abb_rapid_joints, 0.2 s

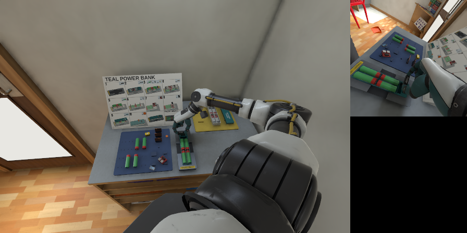R joints -15 68 101 101 -58 -45, 340 -409 896, -15 14 -98, 70 71 0, 17, tips 15 26 124, 16 71 125, 6 45 63, -10 42 57, -22 41 51. Torso joints 422. Base. Head -46 48. Camera 47 -63 1523, 46 -47 -75, -71 -70 0
MoveAbsJ [-14.6,68.5,100.5,100.6,-57.8,-44.5], vmax, fine, tool0;
g_MoveTo 17.1;
Set_thumb [15.2,26.0,123.9];
Set_index [15.6,71.1,124.9];
Set_middle [6.3,45.0,62.8];
Set_ring [-10.2,41.6,56.6];
Set_little [-21.5,41.2,51.2];
Set_torso [422.0];
Set_base [0.0,0.0,0.0];
Set_head [-45.6,48.0];

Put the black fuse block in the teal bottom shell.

MoveAbsJ [-13.6,66.2,96.9,101.6,-62.0,-50.9], vmax, fine, tool0;
g_MoveTo 1.5;
Set_thumb [17.2,46.8,117.9];
Set_index [18.1,50.3,118.9];
Set_middle [6.3,45.1,62.7];
Set_ring [-10.4,41.7,56.5];
Set_little [-21.3,41.8,50.5];
Set_base [0.1,-0.2,0.0];
